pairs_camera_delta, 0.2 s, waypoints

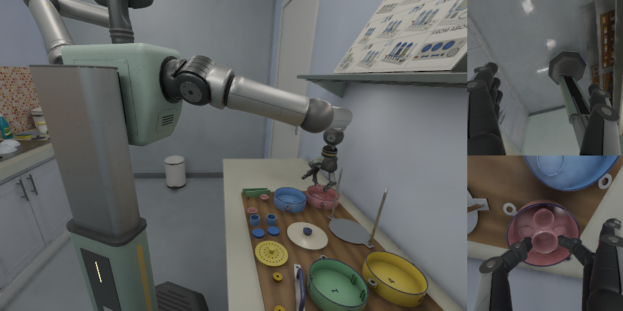R 394 134 952, -5 92 40, -46 -37 80, 32, tips 0 -26 145, 23 88 141, 0 24 147, -23 94 137. L -544 -362 1124, -2 94 35, 94 13 -31, 126, tips 0 76 145, 23 -74 147, 0 -74 147, -23 -74 147. Base. Camera 1367, 2 -94 -35

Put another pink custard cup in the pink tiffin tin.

R: position x=+36 y=+0 z=+14 rotation rx=-0.5 ry=+3.4 rz=+0.9 grip=-15 thumb thumb_x=+0 thumb_y=+5 thumb_z=-1 index index_x=+0 index_y=+5 index_z=-3 middle middle_x=+0 middle_y=-8 middle_z=-2 ring ring_x=+0 ring_y=+0 ring_z=+0 | L: position x=+0 y=+0 z=+1 | base forward=+0 left=+0 turn_left=+0.0
